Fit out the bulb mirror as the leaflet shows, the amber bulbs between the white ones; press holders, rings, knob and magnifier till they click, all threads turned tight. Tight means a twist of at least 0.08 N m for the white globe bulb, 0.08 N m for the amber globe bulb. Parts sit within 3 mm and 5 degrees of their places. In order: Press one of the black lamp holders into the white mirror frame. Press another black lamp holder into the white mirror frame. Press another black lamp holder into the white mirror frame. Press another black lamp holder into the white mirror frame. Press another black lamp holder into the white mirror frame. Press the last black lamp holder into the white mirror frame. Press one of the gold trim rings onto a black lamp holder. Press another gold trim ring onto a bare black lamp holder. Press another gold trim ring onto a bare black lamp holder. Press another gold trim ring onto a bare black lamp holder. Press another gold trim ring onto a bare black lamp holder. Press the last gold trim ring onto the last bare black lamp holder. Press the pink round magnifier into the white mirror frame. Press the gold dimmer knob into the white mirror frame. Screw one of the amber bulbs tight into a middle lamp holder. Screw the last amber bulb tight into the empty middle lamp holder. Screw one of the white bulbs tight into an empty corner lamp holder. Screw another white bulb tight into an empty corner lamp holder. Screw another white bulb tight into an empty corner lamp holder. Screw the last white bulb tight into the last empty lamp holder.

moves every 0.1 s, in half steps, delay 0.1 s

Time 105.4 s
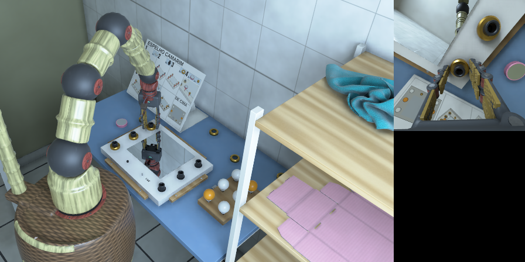C542 R459815612500600501402500519049e438663549

hold
hold
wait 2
R500476497500500500510
R504458496
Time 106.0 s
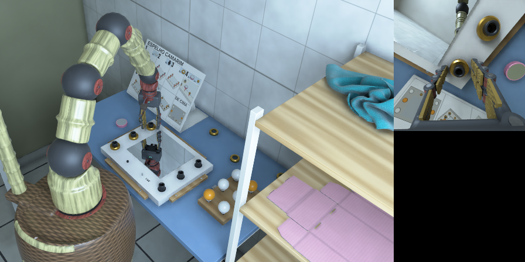C542 R459815612500600501402500519054e439663549

R518452492
R539462484
R567474480
R592484476
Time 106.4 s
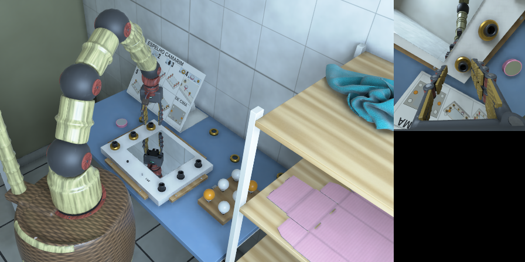C542 R463807611500600501402500519057e440658545

R605490479
R605494485
R604498489499500499500
R606500496
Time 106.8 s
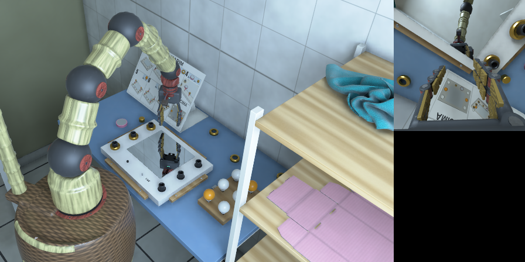C542 R484805607499600501402499519064e450659542

R605500504
R604502508
R603504515
R600506521
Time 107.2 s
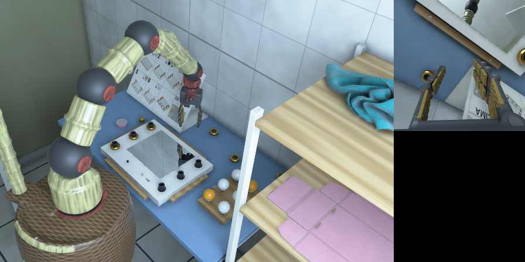C542 R507806607499600500402499519064e463666542

R595508527
R585510529
R562510524
R539508517
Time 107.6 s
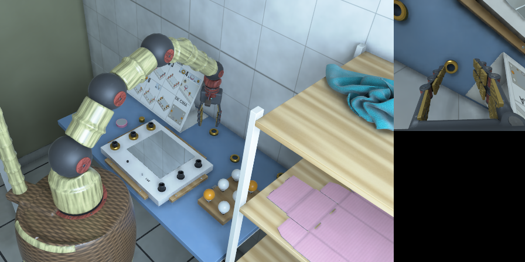C542 R528808613499600500402499519064e474679545

R517504508
R501498501
hold
hold
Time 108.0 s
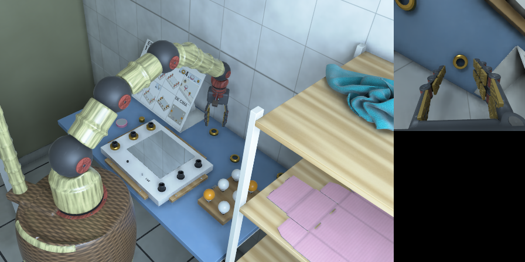C542 R534810615499600500402499519064e476684546

hold
hold
R497498500
R494498500
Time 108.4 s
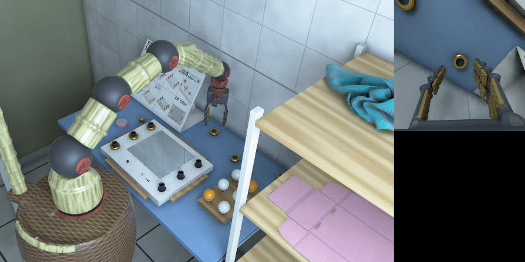C542 R533810615500600500402500519064e476683546

R494498500
hold
hold
R499512499
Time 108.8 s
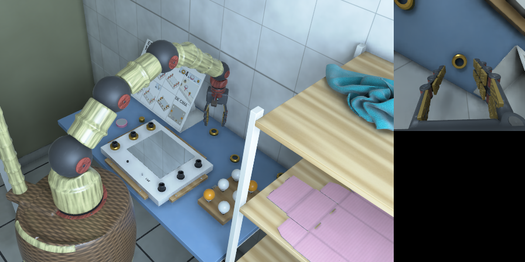C542 R533810616500600500402500519064e476684547

R497530497
R497544497
R497542500
R497536497
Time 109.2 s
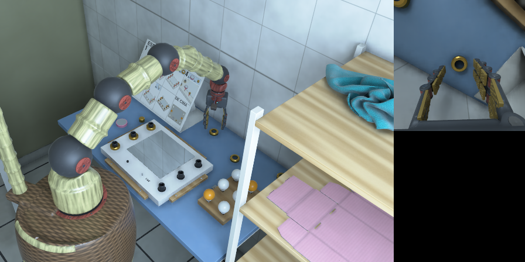C542 R533816616500600500402500519064e477688548

R497522497
R499508499
R499498499
hold
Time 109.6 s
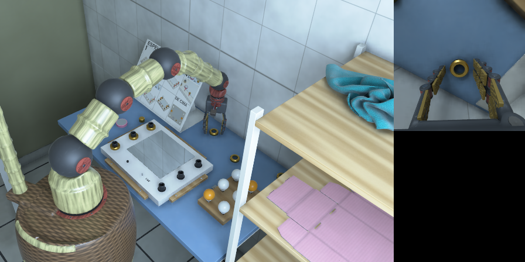C542 R533823616500600500402500519064e478692549

hold
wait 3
R499494499
hold
hold
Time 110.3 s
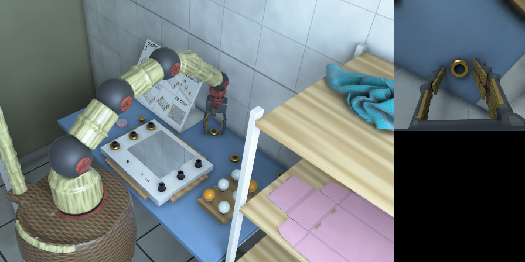C542 R533822616500600500402500519064e478692549

hold
R496496499500500500469
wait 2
R499496499
hold
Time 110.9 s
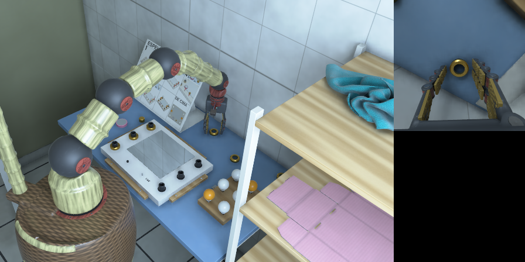C542 R533822616500600500402500519055e478692549

hold
hold
hold
hold
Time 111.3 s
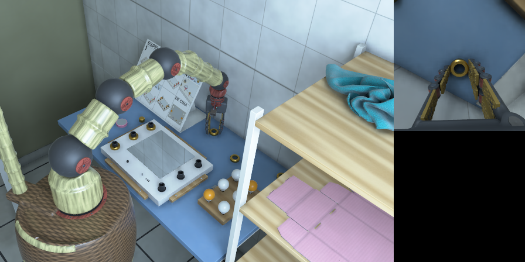C542 R533822616500600500402500519042e478692549

hold
R497492497
R495478490
R493462480
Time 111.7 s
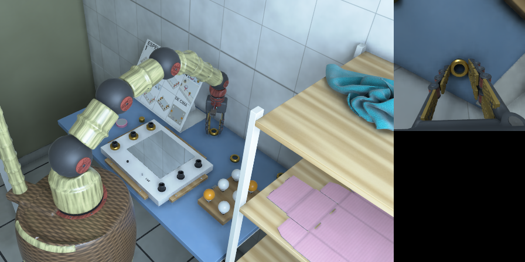C542 R533822615500600500402500519042e478691549

R485454454
R475454429
R470460414
R470464408
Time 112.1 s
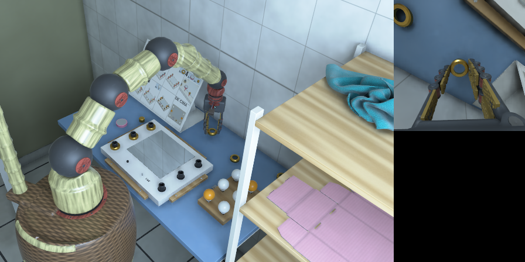C542 R529813604500600501402500519042e476679543

R472468406497500500500
R472470406
R470474405
R469478404
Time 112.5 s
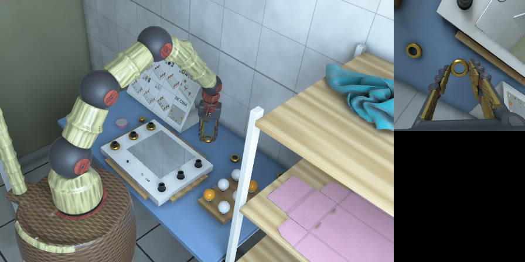C542 R523807584501600501402500519042e472664532

R469478404
R470482405
R470490411
R474498422
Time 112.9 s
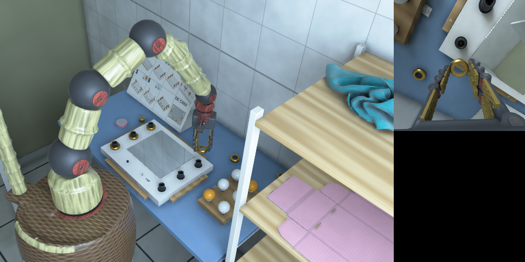C542 R517803564501600501402500519042e468653520

R482508446
R490514469
R495512487
hold
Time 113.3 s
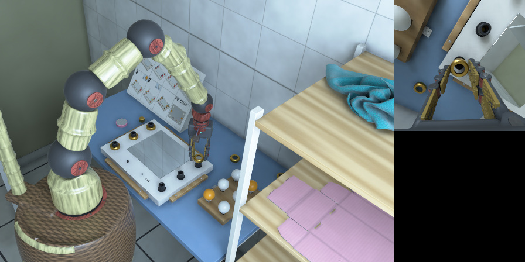C542 R513806554500600500402500519042e467650515

hold
hold
R497498497
R499502499
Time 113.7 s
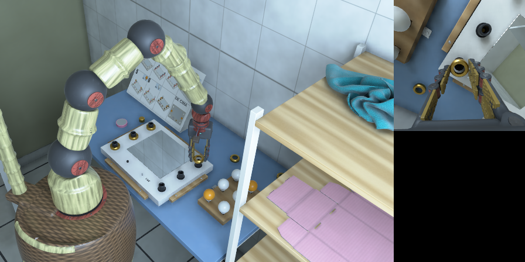C542 R513806554500600500402500519042e467650515

R499506501
R499506501
R499506499
R497504497
